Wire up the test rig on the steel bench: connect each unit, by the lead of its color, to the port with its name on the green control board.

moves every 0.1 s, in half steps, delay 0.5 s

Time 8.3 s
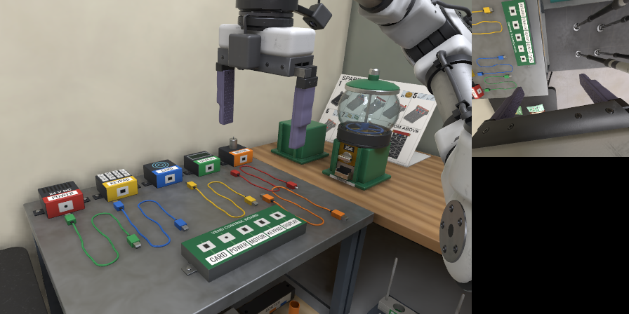C521 R507531354499600505572504431110e583501394

hold
B505498501
B516495504
B532490508
B546486511
B554483513
B554483513
B548485511
B537488508
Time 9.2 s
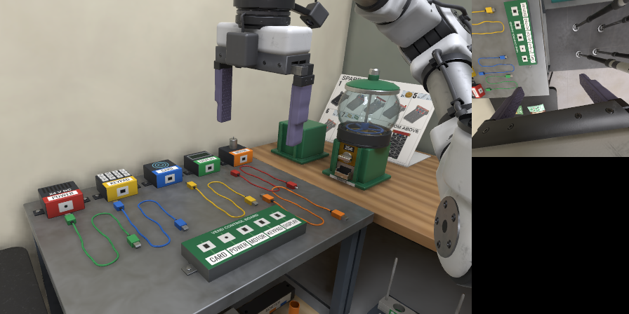C521 R506531357499600506573505431110e581501397

B521493505
hold
hold
hold
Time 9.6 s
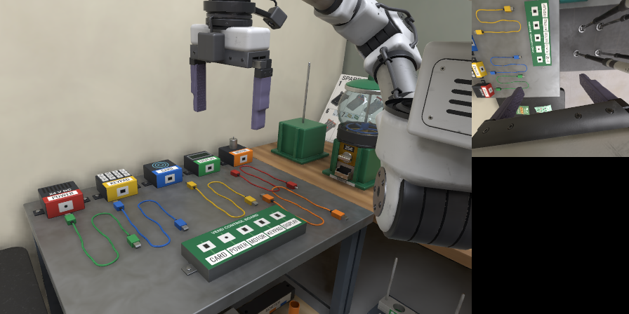C521 R495531376499600505575504434110e570501416

hold
hold
hold
hold
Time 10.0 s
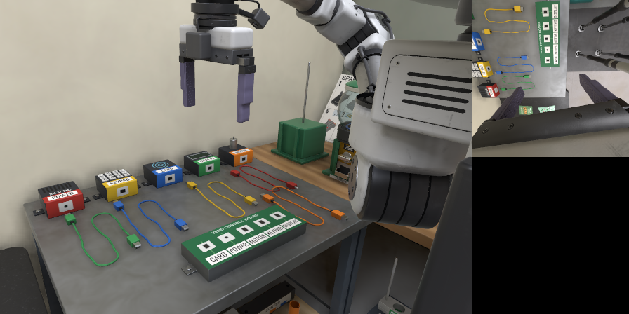C521 R492531382499600505576504435110e564501426

R505502507502490498500
R512504518504476497500
R522508530507456495500e507534515
R531510543509442492500e531520504
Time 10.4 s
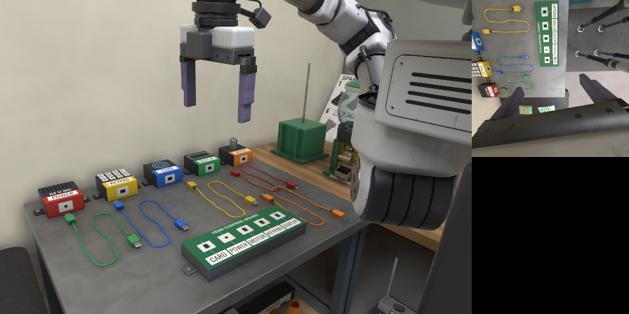C521 R492531382499600505576504435110e565501425

R536512550513432491500e557504491
R539510554515426493500e574496482
R539512554515424495500e583500476
R537512554516424497500e588506473
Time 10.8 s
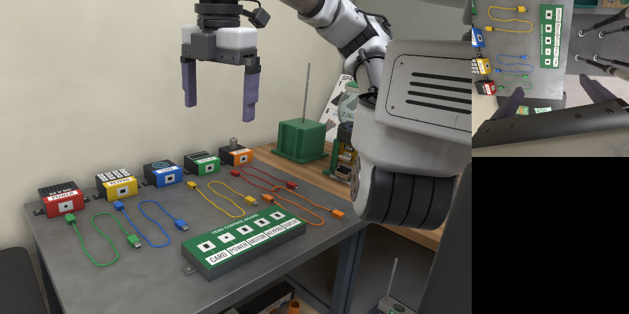C521 R493532384499600507582504444110e565503427

R535512552516424501500e592518470
R533512553517424503500e595524465
R532512551515428503500e595534463
R529510545513432504500e585544467
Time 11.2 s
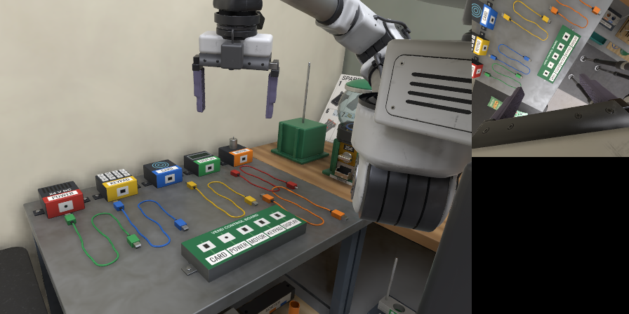C521 R501534394499599516599503489110e574506426

R523508534511448504500e564538471
R515504524507464505500e541532482
R506502511e517520495
R501502504502494500500e506510501
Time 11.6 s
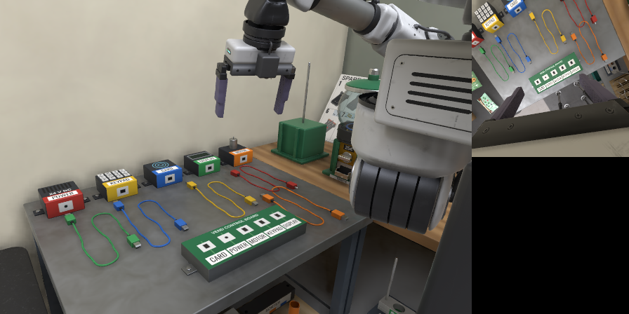C521 R507537405487596524591501542110e593509420

hold
R500500498500500500500
R498500498500500500460
R486506501500500500460
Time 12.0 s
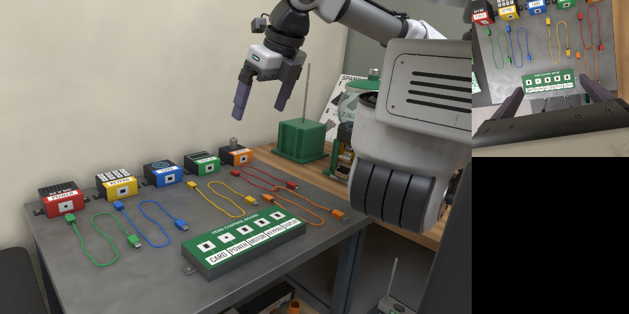C521 R511538412476594525572500569110e607516414

R466514503500500500460
R436528504500500502500
R407542506503500504460e430476538
R389552507503500504460e410472542
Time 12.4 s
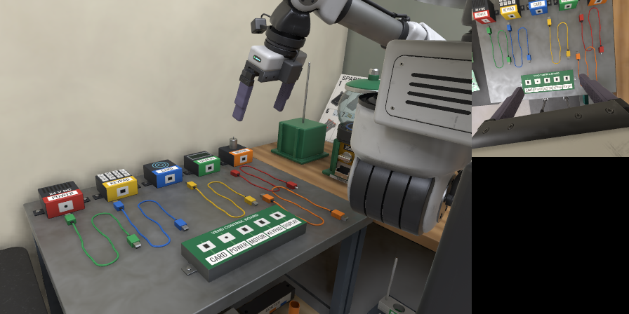C521 R511538412476594525572500570110e607518414

R381556507502500502460e398474542
R379558507503500504469e387482538
R379558507505500503500
R379556507e378526542
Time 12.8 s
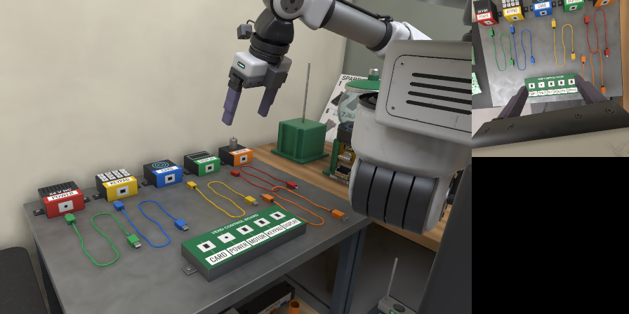C521 R502542412476594525571500570084e602516418

R377556507503498504500e373544537
R375558508503498504500
R377558507503500504500
R379556505503500504500
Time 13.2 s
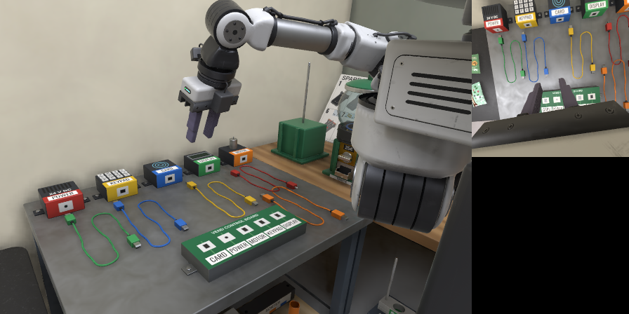C521 R478554413474593526571500570032e582511426

R379556507503500504500
R377558507503500506500e392528488
R377558507503500506500
R379558507
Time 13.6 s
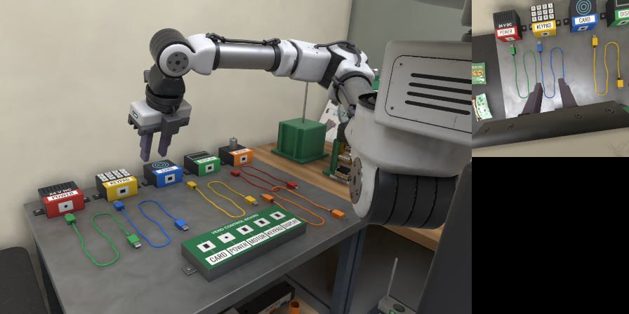C521 R454565414473592527571500571032e556516433

R385560506503500504500
R403560506
R427558504503498504500
R460546504e467522486
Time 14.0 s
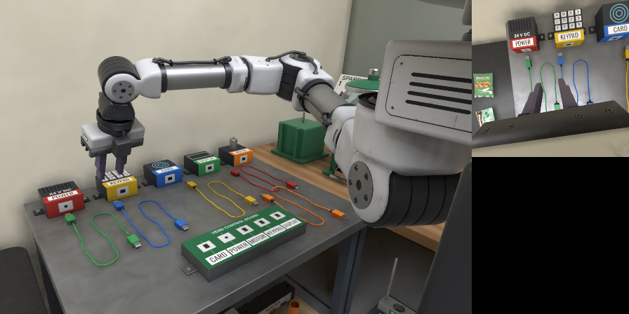C521 R429577415471591529571500571032e533522432

R482530501
R496514503
hold
hold
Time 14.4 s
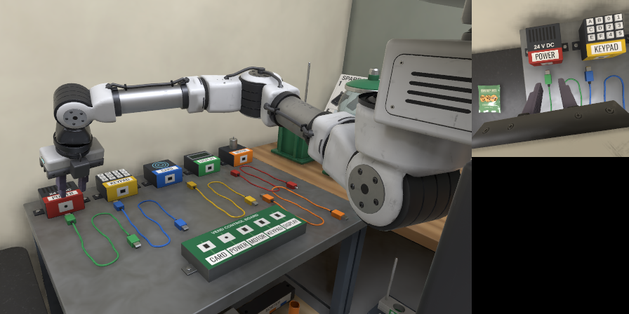C521 R408589416470591530571500571032e513530427

hold
R502508500502504500500
R504518499502510502500
R506530497502514502500
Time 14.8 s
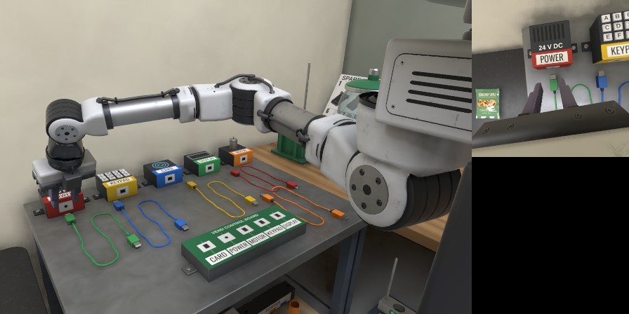C521 R404595416469590530570500571032e509534425

R506536499502514502500
R504538499502510500500
R502534500
R502522500500502500500
R500514500
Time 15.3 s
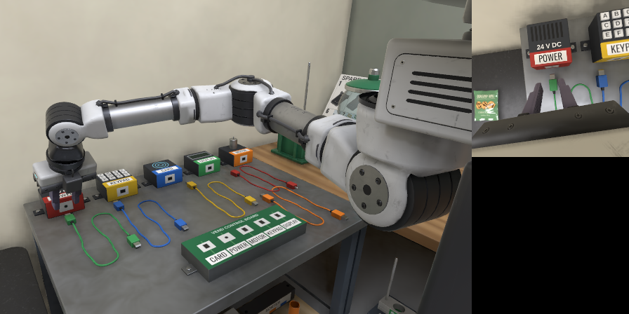C521 R404596416470590532572500569032e509535425

hold
hold
hold
R500500500500500500468
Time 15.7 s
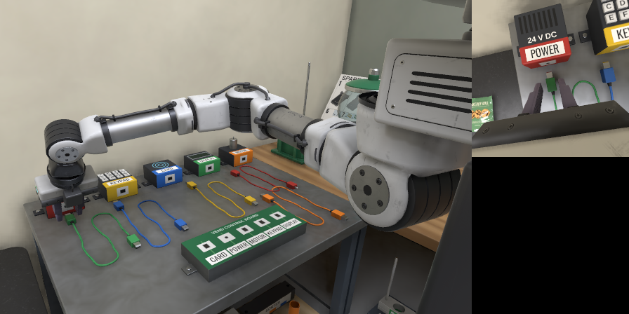C521 R405604416472589535577499564032e507538424

hold
hold
hold
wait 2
R502498500
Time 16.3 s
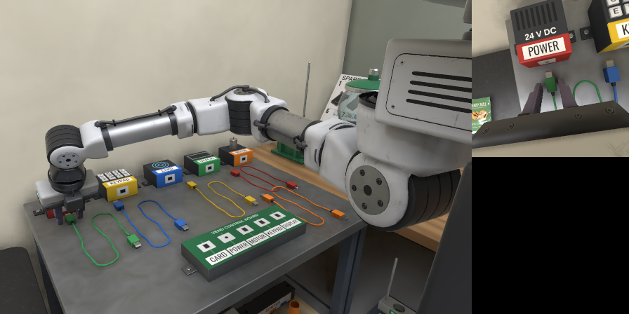C521 R405605416472589535577500563032e507539424

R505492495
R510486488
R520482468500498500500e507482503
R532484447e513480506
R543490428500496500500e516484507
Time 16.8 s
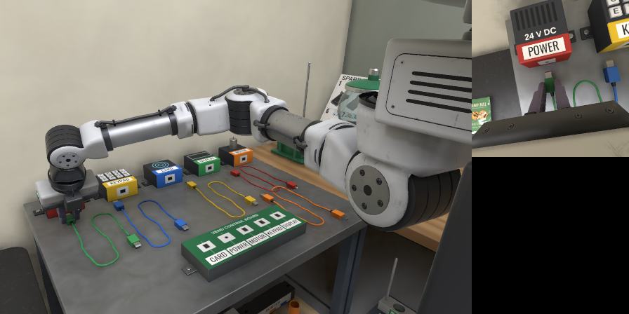C521 R405605416472589535577500563017e507539424

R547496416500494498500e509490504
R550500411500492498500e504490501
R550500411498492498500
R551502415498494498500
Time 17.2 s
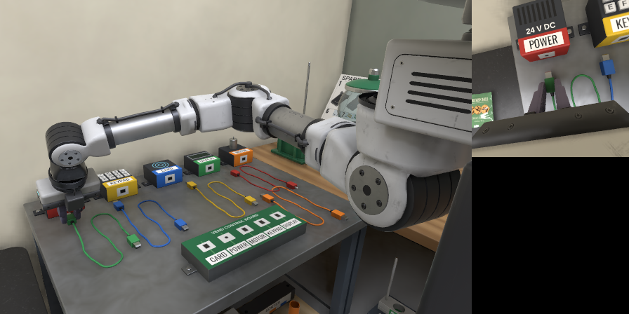C521 R408603411471589535577500564018e508538425

R544504422500496498500
R536512442500496498500
R525516463
R515516481
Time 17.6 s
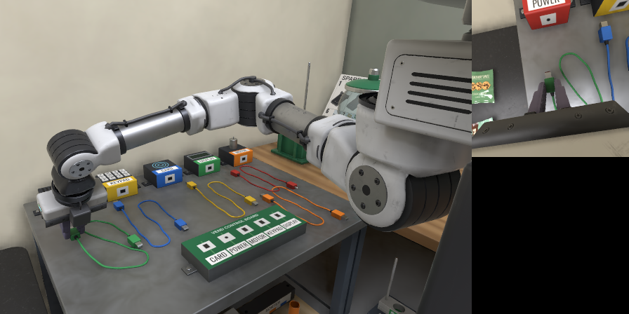C521 R418602394470589533574500568017e510535425

R508512488
hold
R502502498
hold
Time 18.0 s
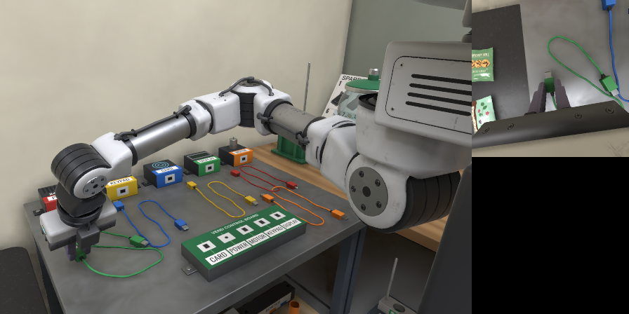C521 R427603380469590532571500570017e509535425

hold
R500500500500500500515
hold
hold
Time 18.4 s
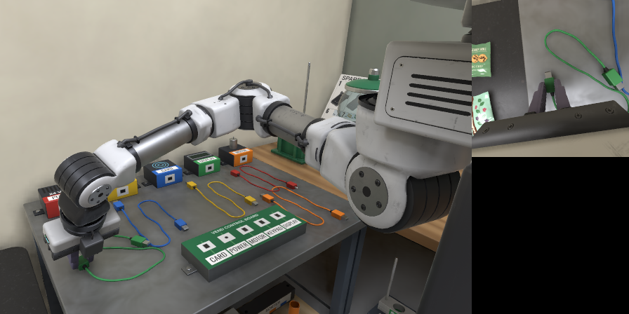C521 R429605378469590531571500570017e509536425

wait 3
R500494500
R500482500e500484498
R499458506e509470502
R499430515
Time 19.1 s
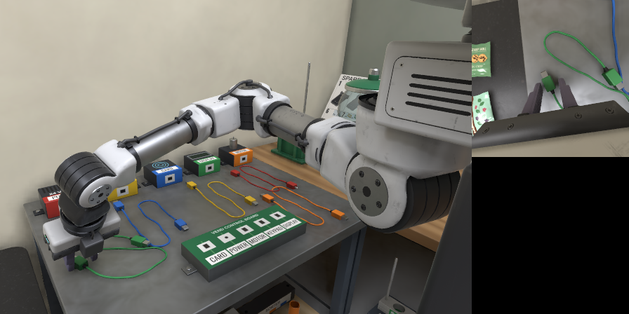C521 R429605378469590531571500570032e509536425

R500414533
R500410555
R501428579500498500500
R500454604e563480522
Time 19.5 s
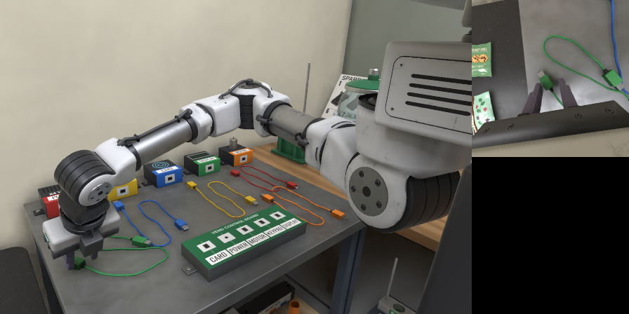C521 R429604378470590531571500570032e509535425

R499478620e566494524
R498492629500500500500e561508523
R498506629e550516519
R499524622500498500500e544522516
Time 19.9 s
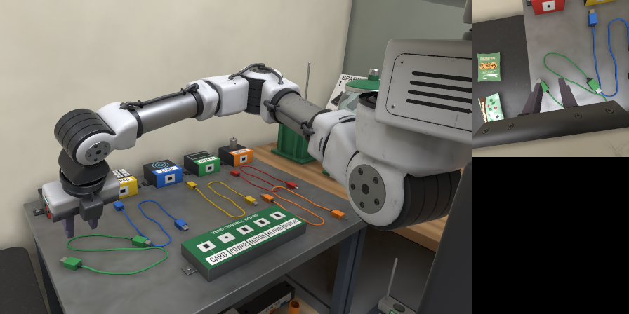C521 R428588385469590532571500570032e514527426

R500542604e531526512
R501556577
R499556549
R500544522
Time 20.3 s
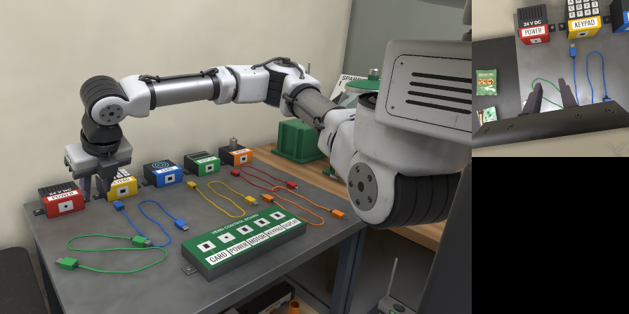C521 R428581408469590531571500571032e527526431

R499526506
hold
hold
hold
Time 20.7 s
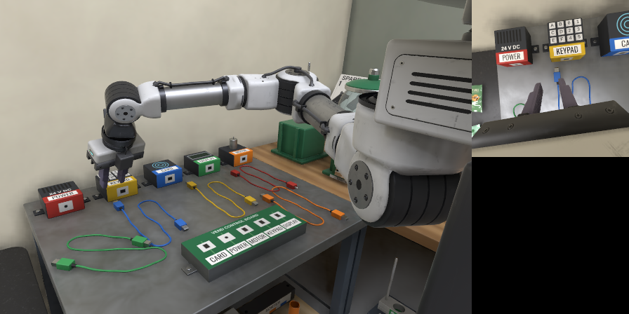C521 R427589429469590531570500571032e534531434

hold
R502508502500504500500
R503518504500510502500
R503530504500514502500
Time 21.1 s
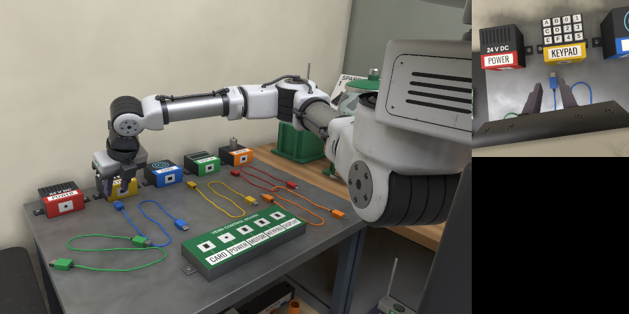C521 R427595432469590531570500571032e534535434

R503536504502514502500
R501534504502510500500
R500530502500506500500
R500522500
R500514500
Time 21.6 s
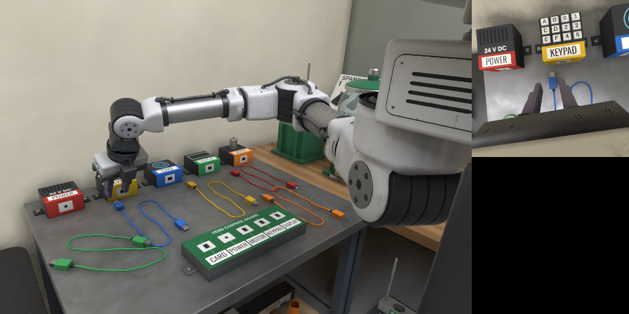C521 R428597432469590532572500569032e534536434

R500506500
hold
hold
hold
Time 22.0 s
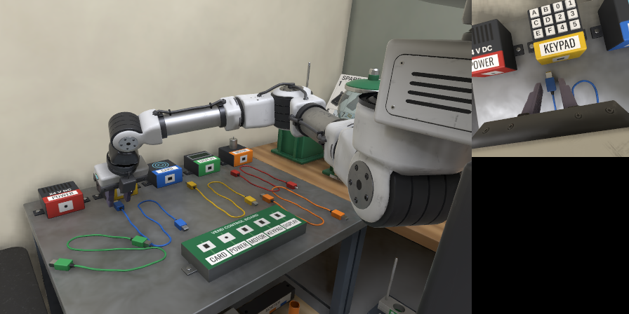C521 R428603433471589535577500564032e532539434

R500500500500500500468
hold
hold
hold
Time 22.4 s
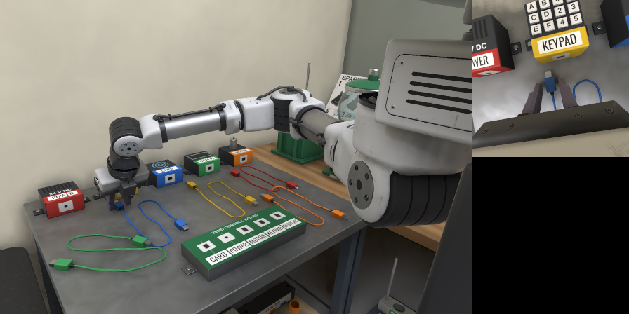C521 R428605433471589535577500563032e532541434

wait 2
R500492500
R500480500
R505454503e508472500
R514424508e518452501
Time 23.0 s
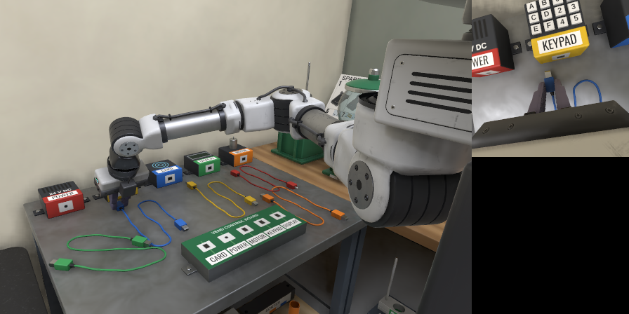C521 R428605433471589535577500563018e532541434

R530408517
R549410531
R572432547498500498500
R595462559e599480505
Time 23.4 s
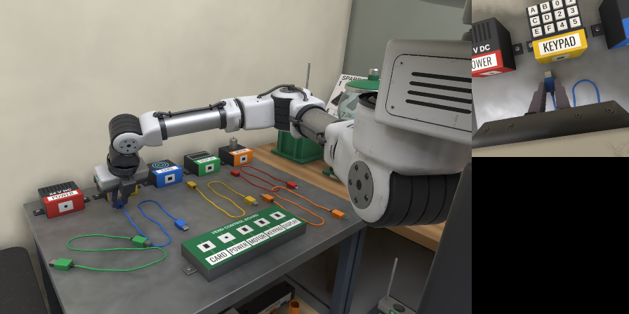C521 R428603433471589535577500563017e532540434

R606494565e606496502
R604518565500500498500e604512498
R586546557e583526496
R562572547498500498500e557536497
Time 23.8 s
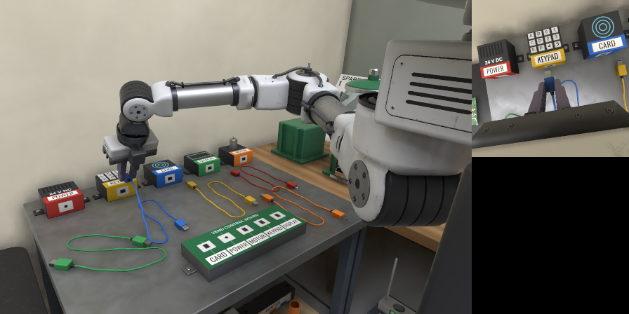C521 R435585438471589535577500563017e539531435

R534578538
R510568533
R495548525
R489530516
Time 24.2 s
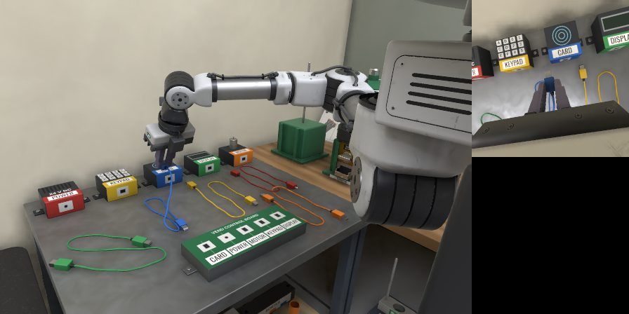C521 R456585451472590534577500563017e561529435

R492514510
R497504505
hold
hold
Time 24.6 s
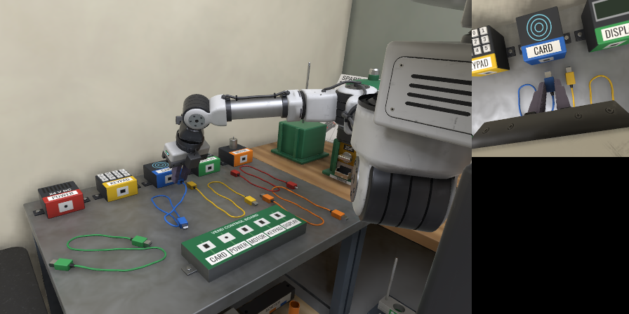C521 R461599459472590533577500563017e569537435

hold
R495498505500502502500
R492498510503502504500
R487498515
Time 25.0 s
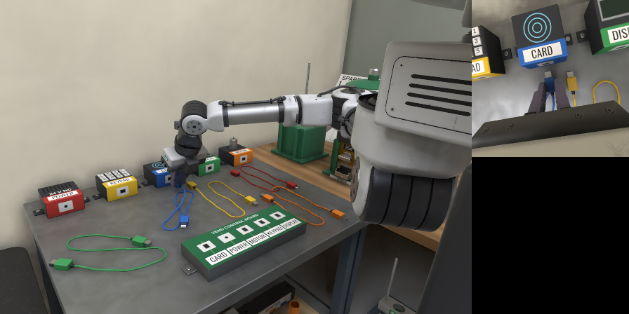C521 R460602460472590533577500563017e567540436

R485498517503500504500
R487498515
R492500510
hold
R497498505
